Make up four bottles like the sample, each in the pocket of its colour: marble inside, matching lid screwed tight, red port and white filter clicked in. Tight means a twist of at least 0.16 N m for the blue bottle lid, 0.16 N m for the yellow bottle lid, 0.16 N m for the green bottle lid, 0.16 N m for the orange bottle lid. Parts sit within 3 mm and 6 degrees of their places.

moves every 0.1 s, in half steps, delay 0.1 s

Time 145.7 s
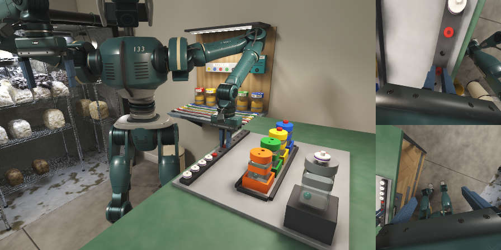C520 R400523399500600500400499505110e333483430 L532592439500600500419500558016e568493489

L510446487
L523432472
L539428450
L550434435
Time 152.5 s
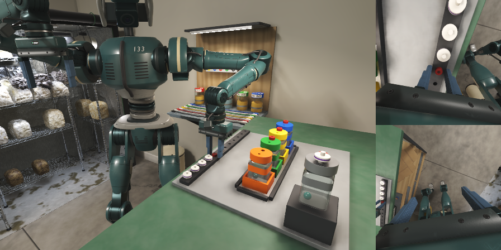C520 R400523399500600500400500505110e333483430 L520593422500600500419500559032e569515474

hold
hold
hold
hold
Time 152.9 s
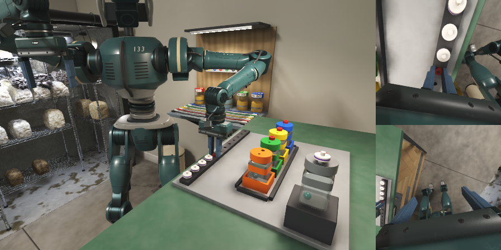C520 R400523399500600500400500505110e333483430 L520593422500600500419500559016e569515474

hold
L500496500
L500484500
L501466497
L509446486
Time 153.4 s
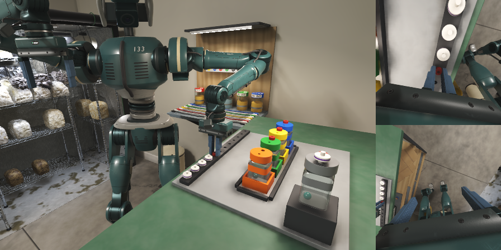C520 R400523399500600500400500505110e333483430 L520589422500600500419500558015e569513474

L521432472
L539428450
L550434435
L556442424
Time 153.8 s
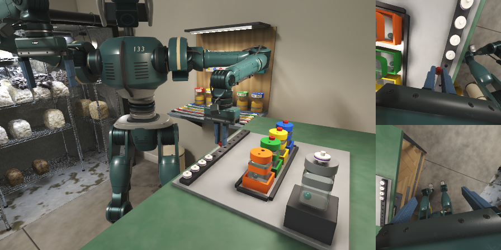C520 R400523399500600500400500505110e333483430 L529574410500600500419500559015e569512474

L558450419e494532462
L560456418
L562462418
L559470421
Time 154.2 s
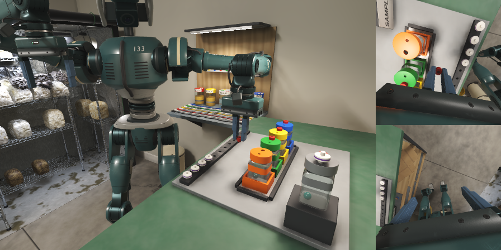C520 R400523399500600500400500505110e333483430 L540565396499600500419499559015e567519465

L553478428
L543488445
L528498463
L514502482
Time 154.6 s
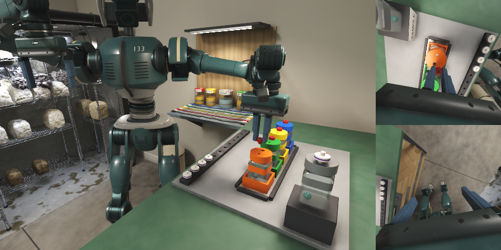C520 R400523399500600500400499505110e333483430 L549563383499600500419499559015e563524455

hold
hold
hold
L502512499
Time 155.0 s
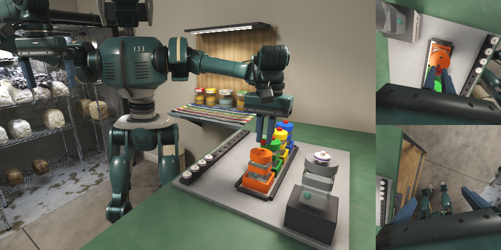C520 R400523399500600500400500505110e333483430 L549563383500600500419500559015e563524455

L502524499
L500526500
L500522500
L500524500
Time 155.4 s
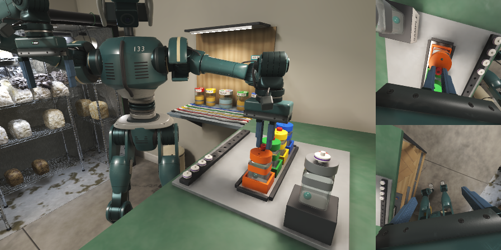C520 R400523399500600500400500505110e333483430 L549568383500600500419500559016e563525455

L500528500
L500534500
L500542500
L500546500
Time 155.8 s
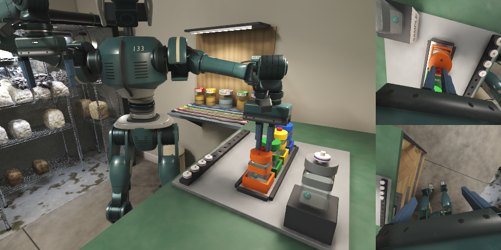C520 R400523400500600500400500505110e333483430 L549568383500600498419501558016e563525456

hold
L502530499
L500516500
L500502500
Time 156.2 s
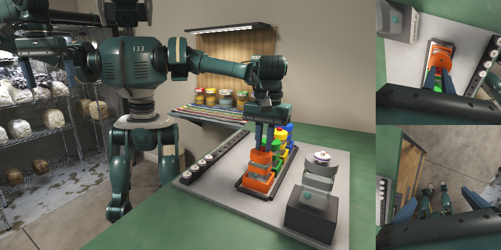C520 R400523399500600500400500505110e333483430 L549568383500600499419501558016e563525456

L500494500
L501492502
hold
hold
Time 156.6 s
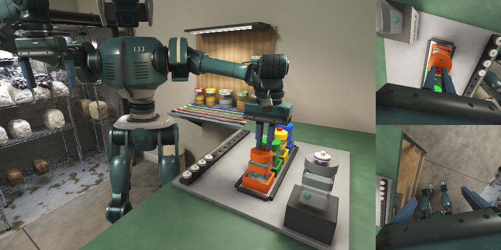C520 R400523399500600500400500505110e333483430 L549567383500600500419500558016e563525456

L500498500
hold
hold
hold
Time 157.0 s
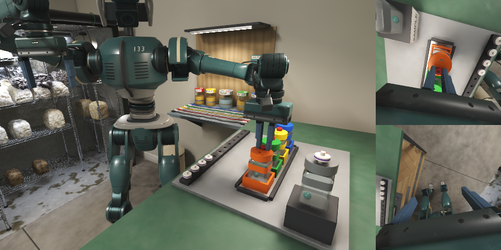C520 R400523399500600500400500505110e333483430 L549567383500600500419500558016e563525456

hold
hold
hold
hold
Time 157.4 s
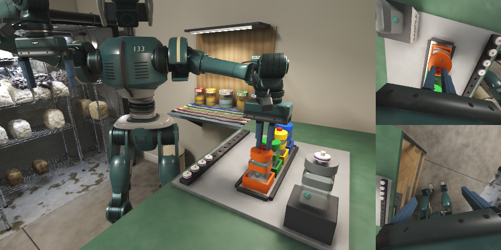C520 R400523399500600500400499505110e333483430 L549567383500600500419500558016e563525456

hold
hold
hold
L498504501
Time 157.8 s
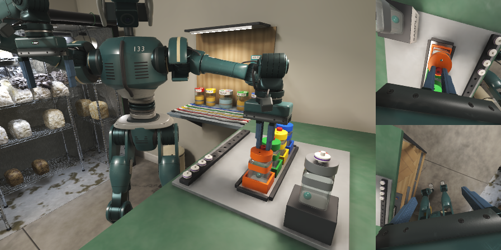C520 R400523399500600500400500505110e333483430 L549567383500600500419500558016e563525456

L498508501500500500514
hold
hold
hold
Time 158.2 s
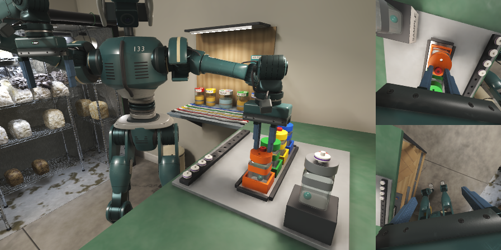C520 R400523399500600500400500505110e333483430 L549568383500600500419500558030e563525456

L500498500500500500512
L496484500
L489470500
L467472502
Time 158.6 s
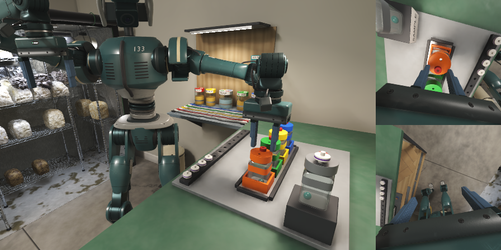C520 R400523399500600500400500505110e333483430 L547564383500600500419500558042e563524455

L442484506
L415506508
L400526507
L391540508
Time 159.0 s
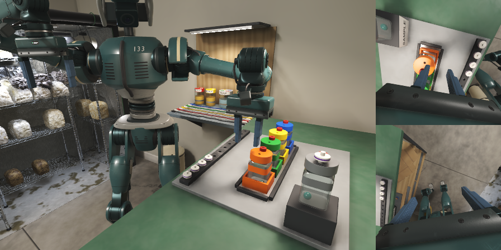C520 R400523399499600500400499505110e333483430 L532566384500600500419500559042e561527451

L394546509
L399552510
L400556509
L405556509
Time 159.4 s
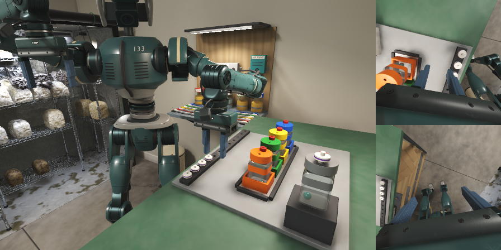C520 R400523399499600500400499505110e333483430 L508578387500600500419500559042e555535445

L417552507
L438546505
L460534503
L481518501
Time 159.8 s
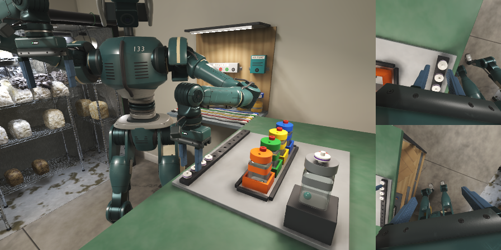C520 R400523399499600500400499505110e333483430 L496586388500600500419500559042e548542440

hold
hold
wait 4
L500500500500498500500
hold
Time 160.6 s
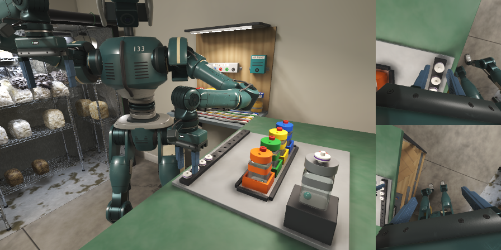C520 R400523399500600500400500505110e333483430 L496586388500600500419500558042e548542440

L500508500
L499522503
L497530503
L498526501
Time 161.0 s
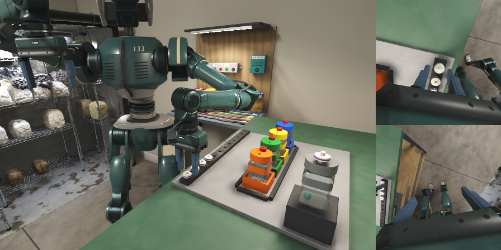C520 R400523399500600500400500505110e333483430 L496589388500600500418500558042e548544441

L498516501
L500508500
L500504500
hold
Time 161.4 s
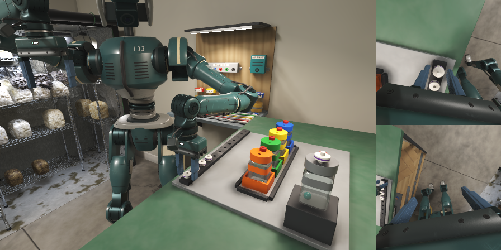C520 R400523399500600500400500505110e333483430 L496592388500600500418500558042e548544441

hold
L500500500500500500474
hold
hold
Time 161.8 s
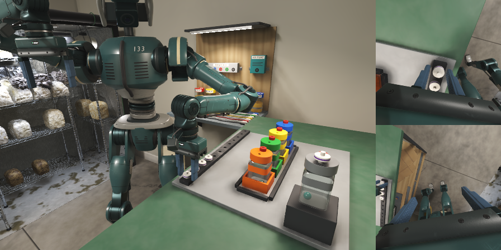C520 R400523399500600500400500505110e333483430 L496592388500600500418500558027e548544441

hold
hold
hold
L500498500
L502484499
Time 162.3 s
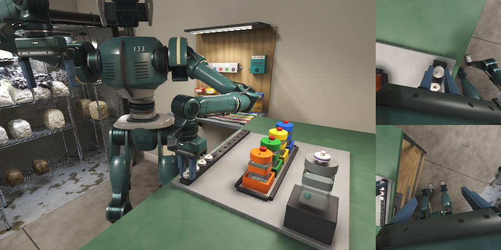C520 R400523399500600500400500505110e333483430 L496592388500600500418500558025e548544441

L504468500
L522448496
L541434490
L565428485
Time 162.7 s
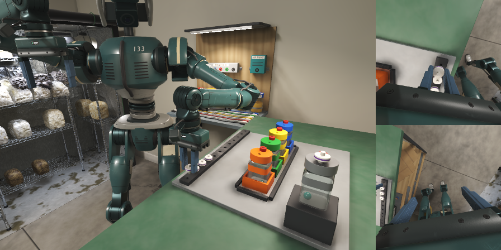C520 R400523399500600500400500505110e333483430 L501581387500600500418500558025e550540441

L581432483
L594440482
L598448481
L600454480
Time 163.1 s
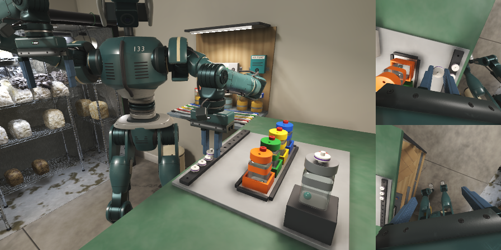C520 R400523399500600500400500505110e333483430 L518570383500600500418500558025e556532445

L602458480
L598464481
L588474483
L570484486
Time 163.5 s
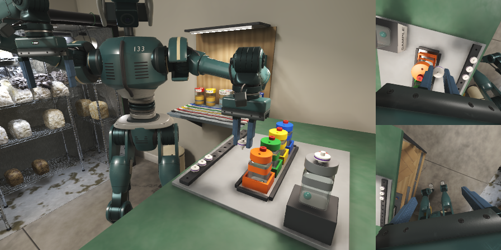C520 R400523399500600500400500505110e333483430 L540562379499600500418499558025e560526449

L548496490
L526500494
hold
hold
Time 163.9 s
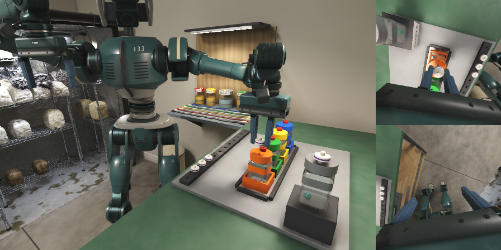C520 R400523399500600500400500505110e333483430 L545561378500600500418500558025e560525449

hold
L500514500
L502524499
L502526499
L500522500
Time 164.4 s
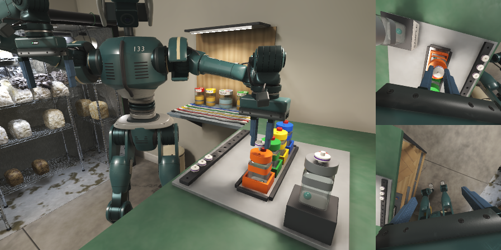C520 R400523399500600500400500505110e333483430 L545565378500600500418500558025e560526449

L500526500
L500530500
L500532500
L500540500
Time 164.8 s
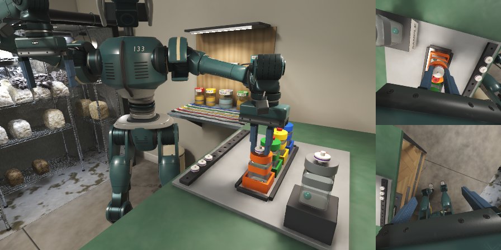C520 R400523399500600500400500505110e333483430 L545568378500600499418500558025e560527450

L502542499
hold
L503528501
L501512502
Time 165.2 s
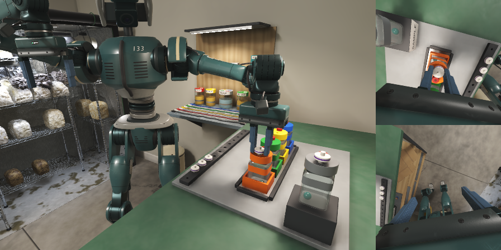C520 R400523399500600500400500505110e333483430 L545568378500600499418501558025e560527450

L501500502
L500490500
L500488500
hold
